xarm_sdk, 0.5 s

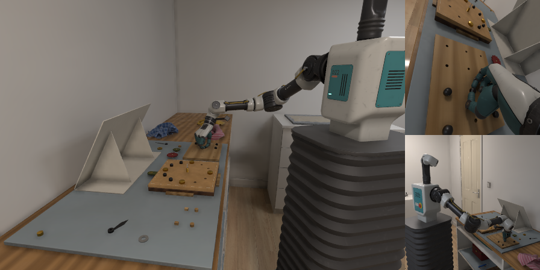R 407 -506 20, 0 0 -100, 77 64 0, 3, tips 18 33 106, 19 59 108, 7 44 68, -10 40 61, -21 39 55. Base. Camera 635 620 434, -18 -94 -28, -98 19 0
arm.set_servo_cartesian([406.6, -506.5, 19.9, 179.8, 0.1, 129.7])
arm.set_gripper_position(26)
arm.move_thumb(17.7, 33.2, 106.1)
arm.move_index(18.9, 58.9, 107.8)
arm.move_middle(6.8, 43.6, 68.1)
arm.move_ring(-9.6, 39.9, 60.8)
arm.move_little(-20.8, 39.0, 54.6)
base.move(0.0, 0.0, 0.0)

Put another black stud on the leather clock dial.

arm.set_servo_cartesian([406.9, -505.0, 44.3, 179.9, 0.1, 129.7])
arm.set_gripper_position(0)
arm.move_thumb(17.7, 37.7, 103.7)
arm.move_index(19.6, 51.8, 104.9)
arm.move_middle(6.8, 44.1, 63.3)
arm.move_ring(-10.1, 41.3, 56.7)
arm.move_little(-21.1, 40.4, 52.1)
